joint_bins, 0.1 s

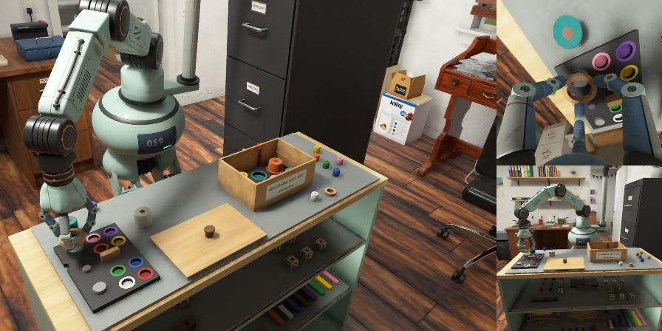R joints 40 51 66 7 56 -83, 472 -410 868, 1 0 -100, 77 64 0, 49, tips 0 -32 146, 29 16 146, -29 17 146. Torso joints 267. Base. Camera 1260 -538 1506, -67 53 -52, 59 81 6

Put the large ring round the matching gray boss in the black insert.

128 129 128 128 127 128 63 128 128 128 128 128 128 128 128 128 128 128 128 128
